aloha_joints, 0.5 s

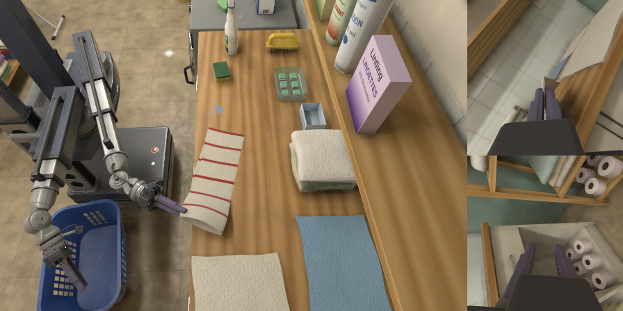R joints 86 50 10 42 -43 39, 198 -798 813, 50 -71 -50, -29 41 -87, 28. L joints -69 157 168 -97 -40 43, 520 -623 952, 87 -49 8, -25 -56 -79, 3. Torso joints 444. Camera 660 -924 1769, 2 52 -86, 100 -4 0
[-1.199, 0.157, 0.168, -1.697, -0.690, 0.757, 0.04, 1.507, 0.050, 0.010, 0.737, -0.742, 0.680, 0.35, 0.444]

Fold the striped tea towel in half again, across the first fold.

[-1.181, 0.150, 0.160, -1.973, -0.879, 1.478, 0.00, 1.507, 0.050, 0.009, 0.737, -0.742, 0.680, 0.35, 0.444]
